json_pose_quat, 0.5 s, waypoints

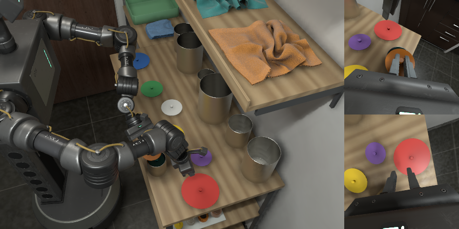R 674 -325 130, 30 6 -95, 18 -98 -1, 29. L 523 -219 130, 43 -67 -61, -84 -54 0, 13. Camera 573 -903 1207, 4 62 -78, 100 -7 -1
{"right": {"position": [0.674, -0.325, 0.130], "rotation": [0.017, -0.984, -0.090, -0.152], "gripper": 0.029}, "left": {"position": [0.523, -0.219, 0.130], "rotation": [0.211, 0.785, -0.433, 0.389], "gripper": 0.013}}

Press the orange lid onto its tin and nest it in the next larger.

{"right": {"position": [0.698, -0.339, 0.124], "rotation": [0.010, -0.991, -0.083, -0.100]}, "left": {"position": [0.524, -0.226, 0.118], "rotation": [0.215, 0.783, -0.434, 0.391], "gripper": 0.000}}
